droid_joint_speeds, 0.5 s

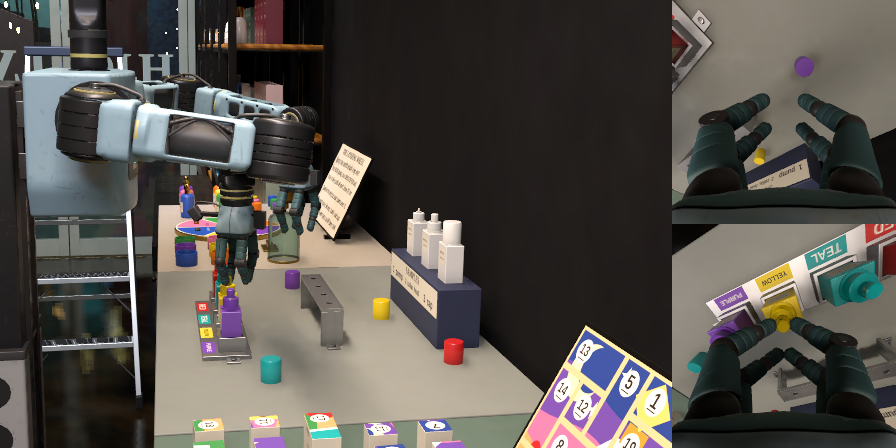R joints 84 17 -99 119 -101 84 -145, 301 11 114, 0 0 -100, 38 93 0, 12, tips 18 -15 130, 19 13 131, -19 7 128, -19 -8 128. L joints 93 66 -100 108 -91 83 94, 452 296 150, 0 0 -100, 62 79 0, 28, tips 19 22 131, 19 -22 131, -19 -22 131, -19 22 131. Torso joints 799. Base. Camera 177 -1595 523, 18 96 -19, 98 -18 2

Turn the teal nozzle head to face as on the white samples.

[0.04, 0.01, 0.10, 0.05, 0.08, 0.09, 0.46, 0.60, 0.000, -0.030, 0.002, 0.000, 0.032, -0.001, 0.000, 0.041, 0.007, 0.000, -0.040, 0.007, 0.00, 0.00, 0.00, 0.00, 0.00, 0.00, 0.00, 0.75, 0.000, 0.000, 0.000, 0.000, 0.000, 0.000, 0.000, 0.000, 0.000, 0.000, 0.000, 0.000, 0.000, 0.000, 0.000, 0.000]
